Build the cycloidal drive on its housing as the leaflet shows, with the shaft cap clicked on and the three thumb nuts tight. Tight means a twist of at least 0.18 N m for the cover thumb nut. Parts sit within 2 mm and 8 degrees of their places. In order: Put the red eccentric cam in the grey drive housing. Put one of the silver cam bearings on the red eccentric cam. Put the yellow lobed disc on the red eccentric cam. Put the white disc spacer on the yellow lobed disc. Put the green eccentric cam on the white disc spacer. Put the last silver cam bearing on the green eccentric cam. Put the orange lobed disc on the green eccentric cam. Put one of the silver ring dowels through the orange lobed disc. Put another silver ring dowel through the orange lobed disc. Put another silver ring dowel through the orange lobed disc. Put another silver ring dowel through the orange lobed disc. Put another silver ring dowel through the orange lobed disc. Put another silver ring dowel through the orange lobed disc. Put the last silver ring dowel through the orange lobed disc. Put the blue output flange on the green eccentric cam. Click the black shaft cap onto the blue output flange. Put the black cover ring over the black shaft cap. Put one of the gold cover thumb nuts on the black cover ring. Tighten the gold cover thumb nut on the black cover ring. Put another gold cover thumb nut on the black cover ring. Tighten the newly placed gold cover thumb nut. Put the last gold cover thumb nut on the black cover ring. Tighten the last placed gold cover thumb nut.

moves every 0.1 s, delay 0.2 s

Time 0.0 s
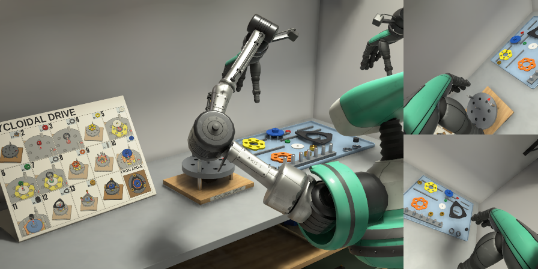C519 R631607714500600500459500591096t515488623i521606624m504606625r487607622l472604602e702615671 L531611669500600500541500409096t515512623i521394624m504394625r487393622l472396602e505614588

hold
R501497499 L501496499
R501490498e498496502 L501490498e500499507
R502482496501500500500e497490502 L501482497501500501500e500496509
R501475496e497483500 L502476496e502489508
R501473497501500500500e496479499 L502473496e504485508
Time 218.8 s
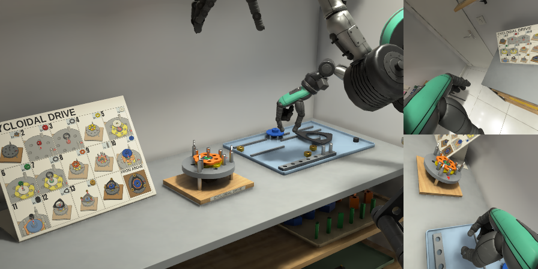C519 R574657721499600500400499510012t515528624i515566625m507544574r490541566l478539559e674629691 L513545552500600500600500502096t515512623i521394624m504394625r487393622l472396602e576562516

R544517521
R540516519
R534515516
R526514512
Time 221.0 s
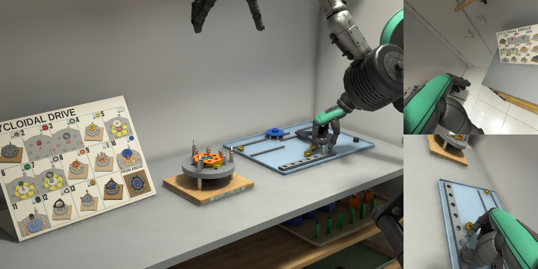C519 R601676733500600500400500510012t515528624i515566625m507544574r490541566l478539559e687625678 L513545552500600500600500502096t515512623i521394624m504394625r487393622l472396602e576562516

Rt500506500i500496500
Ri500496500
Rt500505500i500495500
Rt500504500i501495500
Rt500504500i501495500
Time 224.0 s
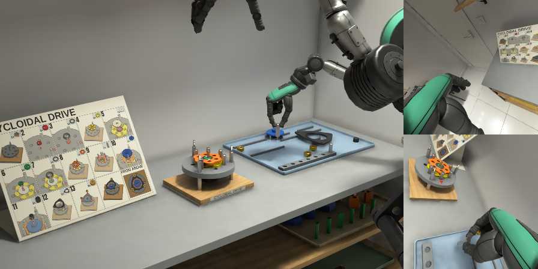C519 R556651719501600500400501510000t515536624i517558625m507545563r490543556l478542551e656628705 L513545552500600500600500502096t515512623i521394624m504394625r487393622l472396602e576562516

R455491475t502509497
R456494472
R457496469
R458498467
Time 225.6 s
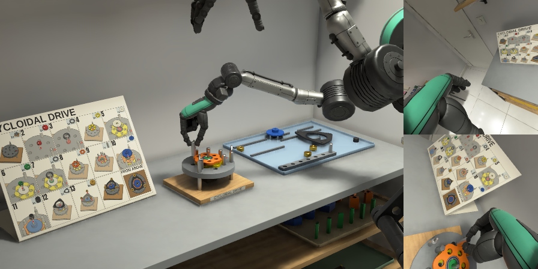C519 R494653676501600500400501510000t516536624i517558625m507545563r490543556l478542551e599625691 L513545552500600500600500502096t515512623i521394624m504394625r487393622l472396602e576562516

hold
hold
R501500500
R501501500
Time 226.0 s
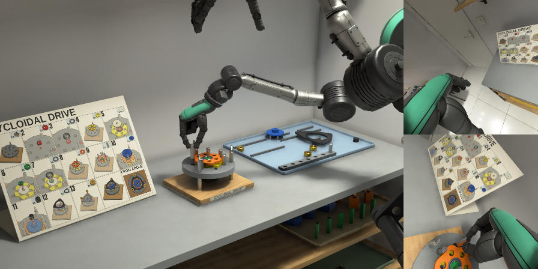C519 R494653676500600500400500510000t516536624i517558625m507545563r490543556l478542551e599625691 L513545552500600500600500502096t515512623i521394624m504394625r487393622l472396602e576562516

R500502499
R500502499
R500502499
R501504500
R501505499
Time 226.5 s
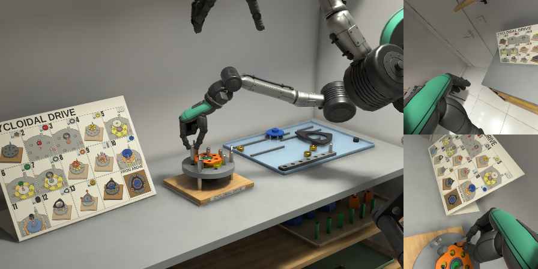C519 R494654675500600500400500510000t516536624i517558625m507545563r490543556l478542551e599625691 L513545552500600500600500502096t515512623i521394624m504394625r487393622l472396602e576562516

R500505499
R500504500
R501505500
R501505500
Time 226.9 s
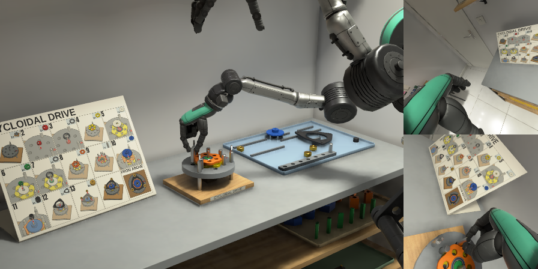C519 R494656675500600500400500510000t516536624i517558625m507545563r490543556l478542551e600626691 L513545552500600500600500502096t515512623i521394624m504394625r487393622l472396602e576562516

R500504500t503509498
R499502501
R499502501
R499502501
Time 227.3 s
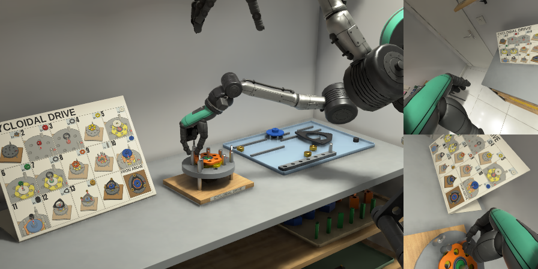C519 R495658675500600500400500510000t516536624i517558625m507545563r490543556l478542551e600626690 L513545552500600500600500502096t515512623i521394624m504394625r487393622l472396602e576562516

R500503500
R501503499
Rt500509497
R500502500
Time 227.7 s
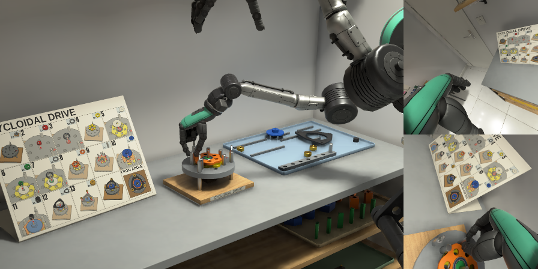C519 R494660676500600500400500510000t518536625i517558626m507545563r490543556l478542551e600626690 L513545552500600500600500502096t515512623i521394624m504394625r487393622l472396602e576562516

R500502500
R500502500
R500501499
R500502500
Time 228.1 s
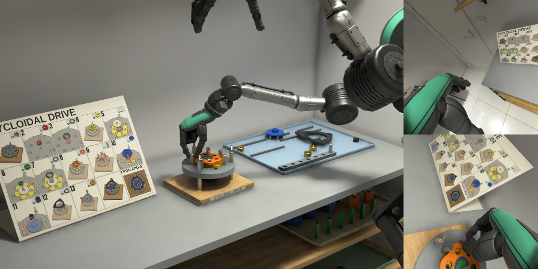C519 R494661676500600500400500510000t517536625i517558626m507545563r490543556l478542551e601627690 L513545552500600500600500502096t515512623i521394624m504394625r487393622l472396602e576562516

hold
hold
hold
hold
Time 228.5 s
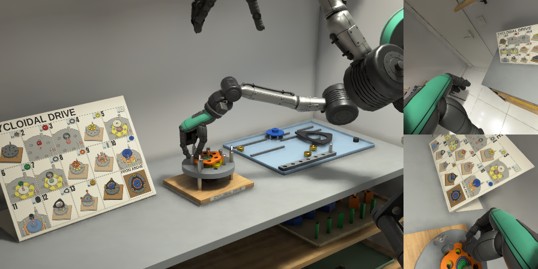C519 R494661675500600500400500510000t517536624i517558626m507545563r490543556l478542551e601627690 L513545552500600500600500502096t515512623i521394624m504394625r487393622l472396602e576562516

hold
hold
Rt500504499i500496499
R500500500t500499500i500501500
hold
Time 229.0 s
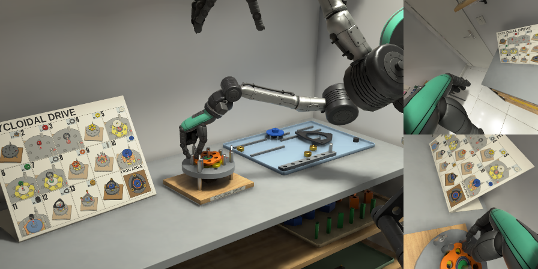C519 R494661676500600500400500510000t517536624i516558626m507545563r490543556l478542551e601627690 L513545552500600500600500502096t515512623i521394624m504394625r487393622l472396602e576562516

Rt500498500i500502500
Rt500498500i500502500
Rt500496500i500503500
Rt501496500
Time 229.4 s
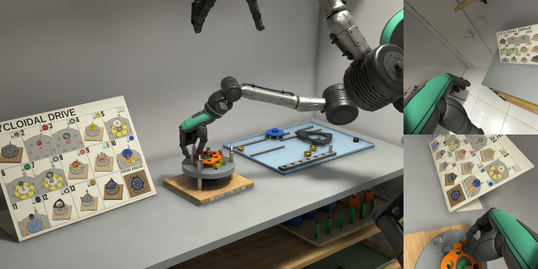C519 R494661676500600500400500510003t517534625i516561626m507545563r490543556l478542551e601627690 L513545552500600500600500502096t515512623i521394624m504394625r487393622l472396602e576562516

Rt501496500
Rt500496500
hold
hold
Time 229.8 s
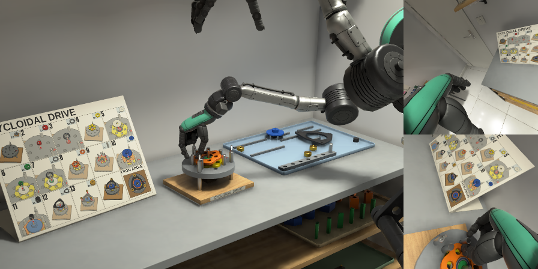C519 R494661676500600500400500510008t517531624i516563626m507545563r490543556l478542551e601627690 L513545552500600500600500502096t515512623i521394624m504394625r487393622l472396602e576562516

hold
R501492500t499496500i499503500m500499503r500499502l500499502
R504484501t498496500m500499506r500499504l500499503
R512479506t498498500r500497505l501497504
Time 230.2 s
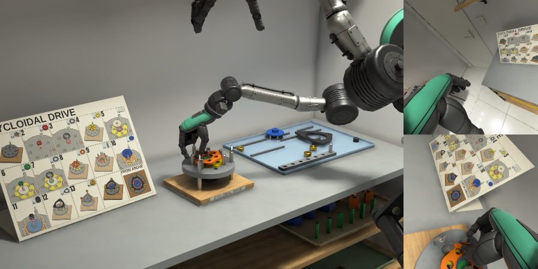C519 R494660675500600500400500510010t517529624i516563626m507545563r490543556l478541551e601626690 L513545552500600500600500502096t515512623i521394624m504394625r487393622l472396602e576562516

R523481513t499501500r500499506l501499505
R534484519m500500502
R542489523m499500502r500500504l500500503
R546493525
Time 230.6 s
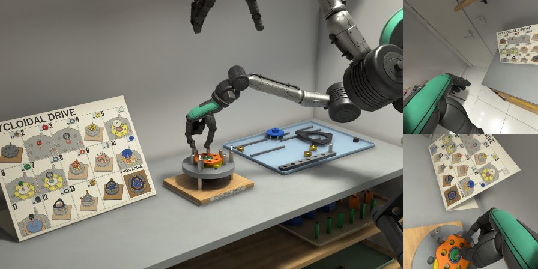C519 R503652680499600500400499510013t515527624i515566626m507544569r490541563l478539557e607627697 L513545552500600500600500502096t515512623i521394624m504394625r487393622l472396602e576562516

R547496525m500500502r500500502l500500502e544501522
R548497526m500500502
R548497526m500500502r500500501
R548497526m500500502
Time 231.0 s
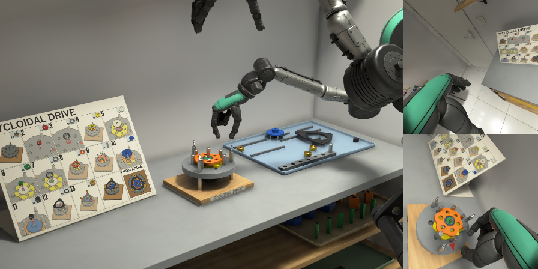C519 R523650691499600500401499510012t515528624i515566626m506543571r490541565l478539559e627627706 L513545552500600500600500502096t515512623i521394624m504394625r487393622l472396602e576562516

R548499526m500500502
R548501526m500500502
R548503526
R547506527
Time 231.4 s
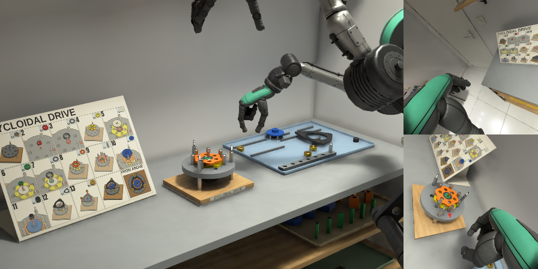C519 R543649702499600500401499510012t515528624i515566626m506543573r490540566l478539559e648625709 L513545552500600500600500502096t515512623i521394624m504394625r487393622l472396602e576562516

R547508527
R547511527
R547513526
R546514526
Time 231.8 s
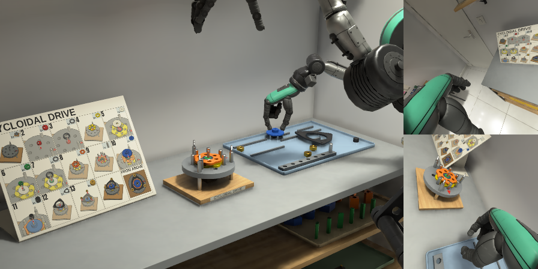C519 R563653713499600500401499510012t515528624i515566626m506543574r490540566l478539559e668625701 L513545552500600500600500502096t515512623i521394624m504394625r487393622l472396602e576562516

R546515526
R546516526501500499500
R545516526
R544516526
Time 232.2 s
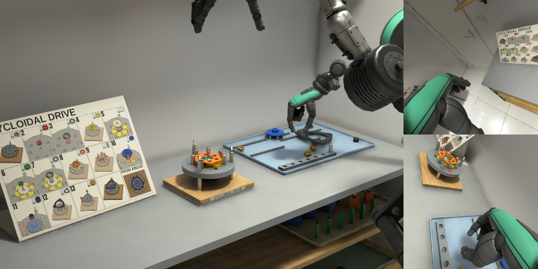C519 R583659724499600500401499510012t515528624i515566626m506543574r490540566l478539559e683622691 L513545552500600500600500502096t515512623i521394624m504394625r487393622l472396602e576562517

R543516524
R538515521
R531514518
R522513513
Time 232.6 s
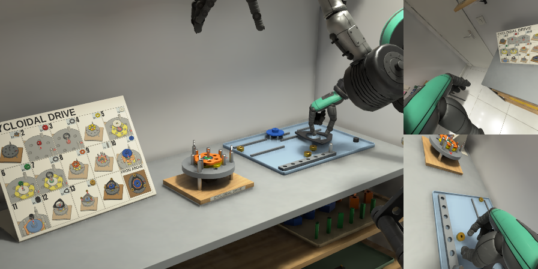C519 R601665734500600500401499510012t515528624i515566626m506543574r490540566l478539559e691619683 L513545552500600500600500502096t515512623i521394624m504394625r487393622l472396602e576562517

R514512508
R506507504
hold
R500500500
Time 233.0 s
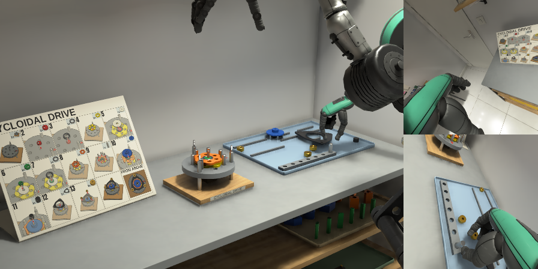C519 R608670738500600500401500510012t515528624i515566626m506543574r490540566l478539559e693618681 L513545552500600500600500502096t515512623i521394624m504394625r487393622l472396602e576562516

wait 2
R500503500
R500506500500499500500
R500508500
R500509500
R500509500
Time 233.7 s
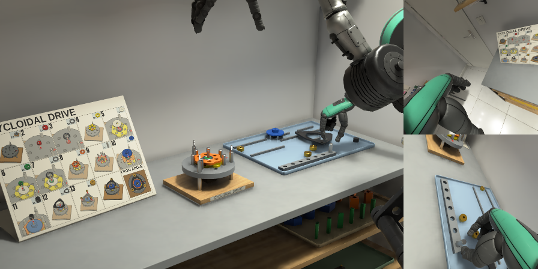C519 R608672738500600500400500509012t515528624i515566626m506543574r490540566l478539559e692619681 L513545552500600500600500502096t515512623i521394624m504394625r487393622l472396602e576562516

R500509500
hold
R500502500
hold
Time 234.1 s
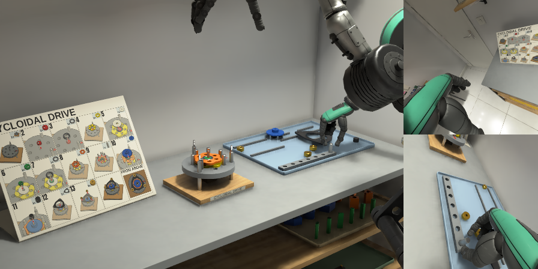C519 R608676738500600500400500509012t515528624i515566626m506543574r490540566l478539559e692620681 L513545552500600500600500502096t515512623i521394624m504394625r487393622l472396602e576562516

hold
Rt500502500i500496499
Rt500505500i500494500
hold
Rt499504500i500495500
Rt500504500i501494500
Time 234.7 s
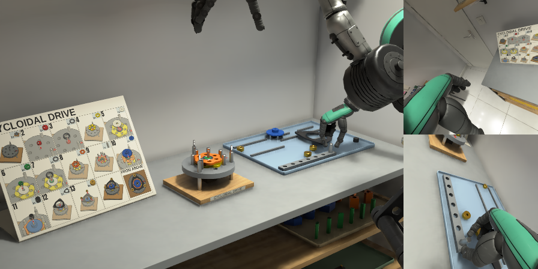C519 R608676738500600500400500509007t515531624i516562626m506543574r490540566l478539559e692620681 L513545552500600500600500502096t515512623i521394624m504394625r487393622l472396602e576562516

Rt500504500i501494500
Rt500504500i501494500
Rt500503499i500496498
Rt501507497i501492496m500500498r500500498l501500498
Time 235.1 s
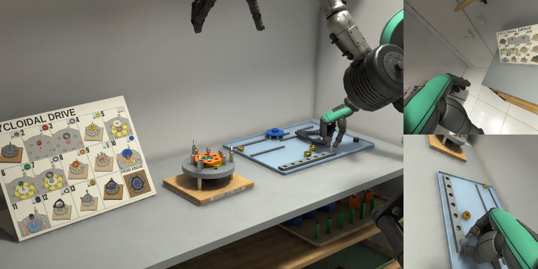C519 R608676738500600500400500509002t515534625i516558626m506543574r490540566l478539559e692620681 L513545552500600500600500502096t515512623i521394624m504394625r487393622l472396602e576562516

Rt501509497i501491496m500500497r500500497
Rt501510497i502491497l501501497
Rm500500497r500500497
Rm500500497r500500497l500500498
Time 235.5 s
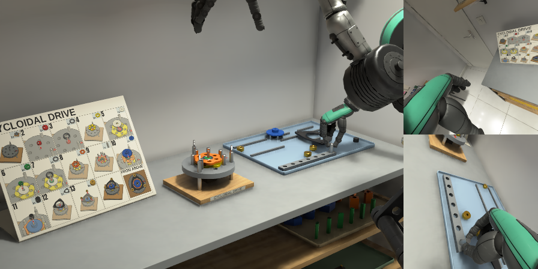C519 R608676738500600500400500509001t515534624i516557625m506544572r490540564l479540557e692620681 L513545552500600500600500502096t515512623i521394624m504394625r487393622l472396602e576562516

Rm500500497l500500498
Rt501508498m500500497r500500497l500500498
R500498500
R500491500m500500497r500501497l500501498
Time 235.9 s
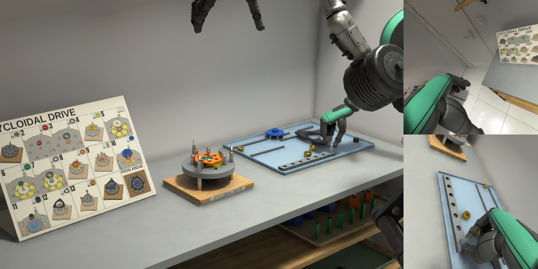C519 R608676738500600500400500509000t515535624i517557626m506544568r490540561l479540555e692620681 L513545552500600500600500502096t515512623i521394624m504394625r487393622l472396602e576562516

R500483499
R496475496500499500500m500500497l500501498e500499501
R490471492500497500500r499501498l500501498e494507500
R478473484500495500500e490509505
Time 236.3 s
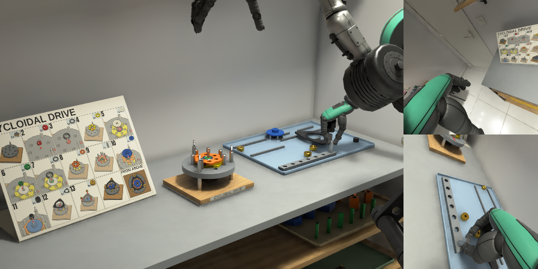C519 R608671738500600500400500509001t515535624i517557626m506544565r490541558l479541553e692619681 L513545553500600500600500502096t515512623i521394624m504394625r487393622l472396602e576562517

R467478476500494500500t502509497m500501498e488506512
R459482471500493500500r500502499
R457486468499492500500
R457488468499492500500
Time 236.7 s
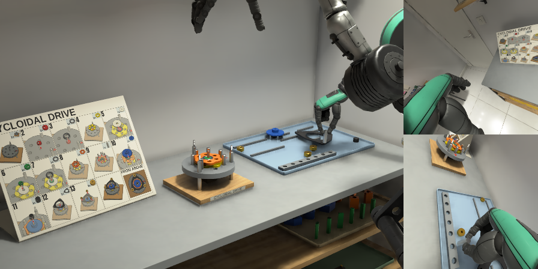C519 R597660730500600501400500502001t515535624i517557626m506544563r490542556l478542551e687622685 L513545552500600500600500502096t515512623i521394624m504394625r487393622l472396602e576562517

R458488468500493500500
R457488468500493500500
R457488468500492500500
R457488468500492500500
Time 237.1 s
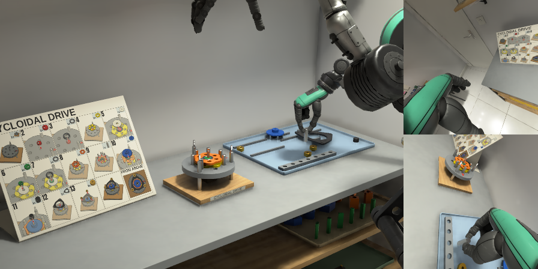C519 R579655717500600500400500491001t515535624i517557626m506545562r490543556l478542551e677624696 L513545553500600500600500502096t515512623i521394624m504394625r487393622l472396602e576562517

R457488468500493501500
R457488469499493501500
R458488469499492501500
R457488469500492501500
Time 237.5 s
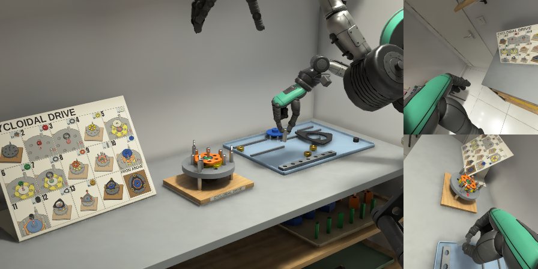C519 R560651703501600500402501479001t515535624i517557626m506545562r490543556l478542551e661624707 L513545552500600500600500502096t515512623i521394624m504394625r487393622l472396602e576562517

R457488468500493501500
R457487468499493501500e449493509
R457488469499493501500e448496502
R456488469499492501500e447498495
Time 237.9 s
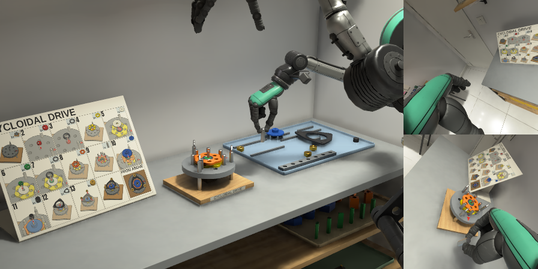C519 R541646690501600501405501469001t515535624i517557626m506545562r490543556l478542551e639620714 L513545552500600500600500502096t515512623i521394624m504394625r487393622l472396602e576562516

R456490468499492501500
R457496468499493501500
R460504469499493501500
R468515476499493502500
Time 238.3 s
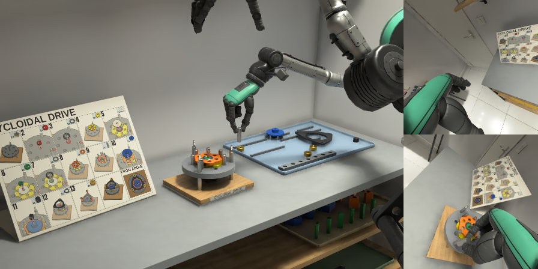C519 R523642677501600500409501458001t515535624i517557626m506545562r490543556l478542551e617619710 L513545553500600500600500502096t515512623i521394624m504394625r487393622l472396602e576562516

R479524484499494502500
R490525491500496501500
R496520496
R499511499
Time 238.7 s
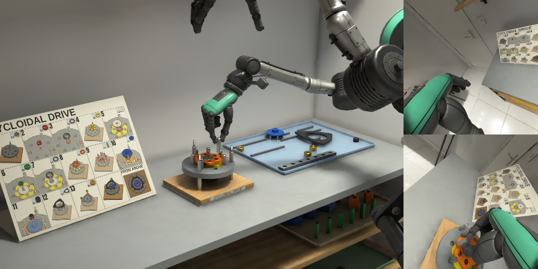C519 R511649668501600500413501450001t516535624i517557626m506545562r490543556l478542551e608622703 L513545552500600500600500502096t515512623i521394624m504394625r487393622l472396602e576562516

hold
hold
hold
hold
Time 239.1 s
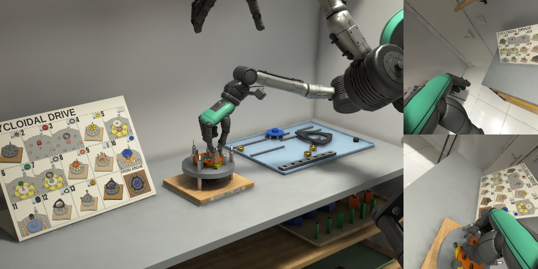C519 R510653668500600500414500449001t516535624i517557626m506545562r490543556l478542551e609623703 L513545552500600500600500502096t515512623i521394624m504394625r487393622l472396602e576562516

R500501500
R500503500
R500505500
R500505500
R500505500
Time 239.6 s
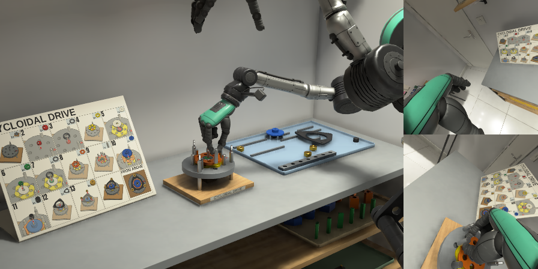C519 R510655668500600500414500449001t516535624i517557626m506545562r490543556l478542551e609623703 L513545552500600500600500502096t515512623i521394624m504394625r487393622l472396602e576562516

R501505500
R501505500
R501505500
R500505500
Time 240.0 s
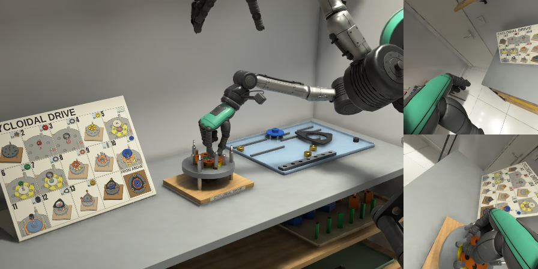C519 R510657668500600500414500449001t516535624i517557626m506545562r490543556l478542551e610623702 L513545552500600500600500502096t515512623i521394624m504394625r487393622l472396602e576562516

R500504500
R499502500
R499502500
R499502500
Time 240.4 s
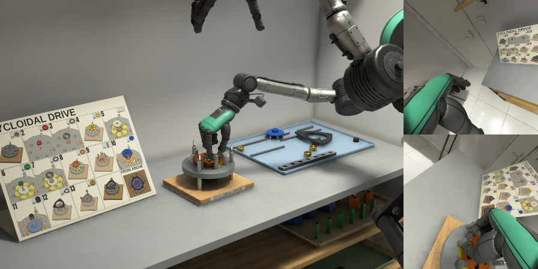C519 R510659668500600500414500449001t516535624i517557626m506545562r490543556l478542551e610624702 L513545552500600500600500502096t515512623i521394624m504394625r487393622l472396602e576562516

R500503500t503508498
hold
R501502500
R501502500
